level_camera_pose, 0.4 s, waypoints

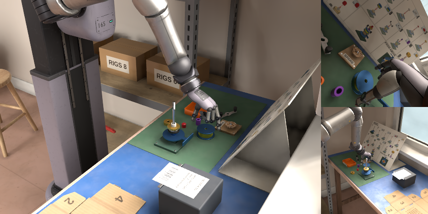R 136 607 928, 1 100 -5, 78 -3 -63, 56, tips 13 -8 104, 13 85 105, 5 37 63, -8 34 55. Base. Camera 652, -1 51 86, 100 1 0
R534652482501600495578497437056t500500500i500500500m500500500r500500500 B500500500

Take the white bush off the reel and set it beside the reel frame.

R528643480507600504576497435028t500519486i501478487r499500500
